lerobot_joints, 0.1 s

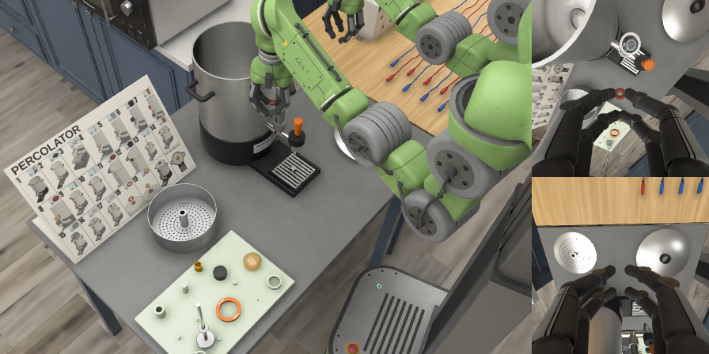R joints 23 -8 87 33 122 145 -66, 494 -370 270, 0 0 -100, -97 26 0, 12, tips 19 -14 146, 18 14 147, -18 14 147, -18 -14 146. L joints -23 5 89 19 61 -150 100, 520 14 324, 0 0 -100, -96 -28 0, 10, tips 19 12 146, 18 -14 145, -18 -7 146, -18 4 146. Torso joints 822. Base. Camera 137 813 1256, 26 -53 -81, -89 -45 1
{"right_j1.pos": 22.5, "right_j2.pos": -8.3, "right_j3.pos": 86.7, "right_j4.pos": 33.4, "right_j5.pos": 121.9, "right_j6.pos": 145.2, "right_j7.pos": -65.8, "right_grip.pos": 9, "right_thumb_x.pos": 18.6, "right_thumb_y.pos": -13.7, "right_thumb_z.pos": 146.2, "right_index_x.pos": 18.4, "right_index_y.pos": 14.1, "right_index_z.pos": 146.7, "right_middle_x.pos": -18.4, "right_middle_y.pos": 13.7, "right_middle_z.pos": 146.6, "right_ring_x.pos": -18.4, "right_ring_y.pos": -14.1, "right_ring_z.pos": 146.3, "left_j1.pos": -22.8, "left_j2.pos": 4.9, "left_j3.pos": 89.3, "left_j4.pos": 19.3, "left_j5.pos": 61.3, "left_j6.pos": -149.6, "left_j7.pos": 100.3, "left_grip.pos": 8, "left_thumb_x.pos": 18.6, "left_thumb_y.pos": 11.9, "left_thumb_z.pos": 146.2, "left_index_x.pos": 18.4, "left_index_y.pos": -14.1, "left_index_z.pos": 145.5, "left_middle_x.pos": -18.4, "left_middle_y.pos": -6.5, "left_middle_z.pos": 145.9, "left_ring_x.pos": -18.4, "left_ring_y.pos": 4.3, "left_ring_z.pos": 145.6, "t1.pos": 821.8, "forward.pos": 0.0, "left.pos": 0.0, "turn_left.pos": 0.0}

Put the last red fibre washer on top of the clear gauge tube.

{"right_j1.pos": 22.6, "right_j2.pos": -8.3, "right_j3.pos": 86.7, "right_j4.pos": 33.4, "right_j5.pos": 121.9, "right_j6.pos": 145.3, "right_j7.pos": -65.8, "right_grip.pos": 9, "right_thumb_x.pos": 18.6, "right_thumb_y.pos": -13.7, "right_thumb_z.pos": 146.2, "right_index_x.pos": 18.4, "right_index_y.pos": 14.1, "right_index_z.pos": 146.7, "right_middle_x.pos": -18.4, "right_middle_y.pos": 13.5, "right_middle_z.pos": 146.6, "right_ring_x.pos": -18.4, "right_ring_y.pos": -14.1, "right_ring_z.pos": 146.2, "left_j1.pos": -27.2, "left_j2.pos": 13.3, "left_j3.pos": 86.8, "left_j4.pos": 12.6, "left_j5.pos": 59.4, "left_j6.pos": -147.0, "left_j7.pos": 109.1, "left_grip.pos": 0, "left_thumb_x.pos": 18.7, "left_thumb_y.pos": 1.2, "left_thumb_z.pos": 141.5, "left_index_x.pos": 18.4, "left_index_y.pos": 0.2, "left_index_z.pos": 139.5, "left_middle_x.pos": -18.4, "left_middle_y.pos": 7.9, "left_middle_z.pos": 138.1, "left_ring_x.pos": -18.4, "left_ring_y.pos": -10.1, "left_ring_z.pos": 137.6, "t1.pos": 821.8, "forward.pos": 0.1, "left.pos": 0.0, "turn_left.pos": 0.0}
